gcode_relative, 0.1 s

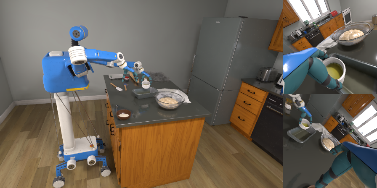R 463 -331 298, 0 0 -100, 100 0 0, 96, tips 15 -12 123, 21 106 124, 4 106 125. L 734 -36 135, -10 -26 -96, -93 37 0, 82, tips 15 1 125, 21 -96 126, 4 -95 126. Base. Camera 104 -1592 780, 32 85 -42, 94 -33 6

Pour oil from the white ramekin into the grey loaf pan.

T2 G91 G1 X-0.4 Y-0.6 Z0.6 A2.9 B-1.1 C0.0 S66.7
